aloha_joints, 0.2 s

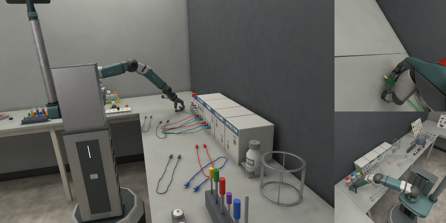R joints 68 73 63 7 -8, 340 -666 -3, -8 -4 -100, 48 -88 0, 9, tips 17 29 106, 18 64 108, 7 43 74. Torso joints 690. Base. Camera -1487 -340 588, 95 -11 -30, -14 -99 -8
[1.187, 1.280, 1.093, 0.117, -0.142, 0.09, 0.017, 0.029, 0.106, 0.018, 0.064, 0.108, 0.007, 0.043, 0.074, 0.690, 0.000, 0.000, 0.000]

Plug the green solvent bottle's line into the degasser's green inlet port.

[1.187, 1.280, 1.093, 0.118, -0.142, 0.05, 0.017, 0.031, 0.106, 0.019, 0.059, 0.108, 0.007, 0.043, 0.074, 0.690, 0.000, 0.000, 0.000]
